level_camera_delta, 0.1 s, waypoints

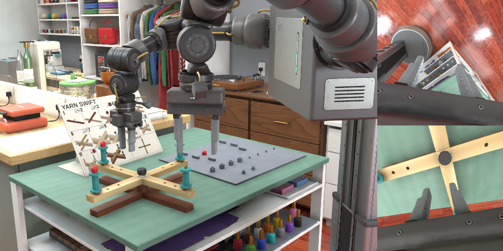R -208 421 1425, 0 100 0, 74 0 -67, 35. L 13 264 885, 0 100 0, -99 0 16, 60. Base. Camera 600, 0 24 97, 100 1 0

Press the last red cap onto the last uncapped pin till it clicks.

R543505570501500500500 L500501500500500499500 B500500500
